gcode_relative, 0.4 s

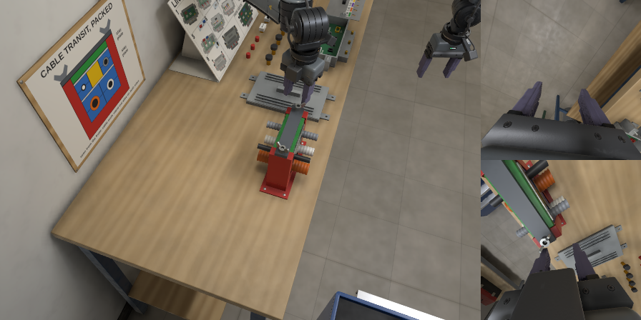R 370 -299 185, 0 -1 -100, -97 -25 0, 46. L 489 150 120, 0 0 -100, -58 -81 0, 70. Base. Camera 872 -834 894, -47 33 -81, 57 82 0

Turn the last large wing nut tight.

T1 G91 G1 X14.0 Y-47.3 Z0.3 A0.0 B0.0 C0.0 S46.1
